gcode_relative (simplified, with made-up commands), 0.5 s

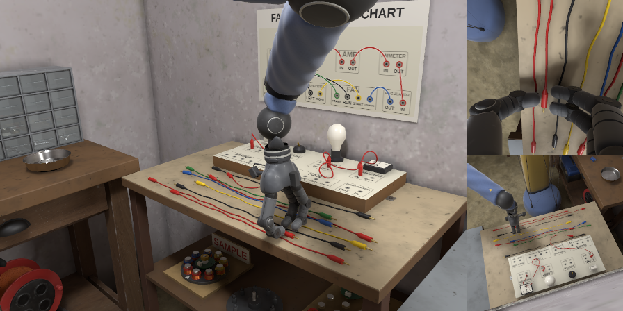R 652 -472 11, -1 -12 -99, 99 -12 1, 15, tips 0 -19 159, 15 18 160, -15 19 160. Base. Camera -93 -909 496, 75 58 -32, 60 -80 -4

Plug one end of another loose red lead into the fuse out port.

G91 G1 X0.3 Y0.2 Z-9.1 A0.0 B0.0 C0.0 S8.1
M100 (thumb) 0.0 7.1 -2.8
M100 (index) 0.0 -5.9 -1.9
M100 (middle) 0.0 -5.1 -1.8
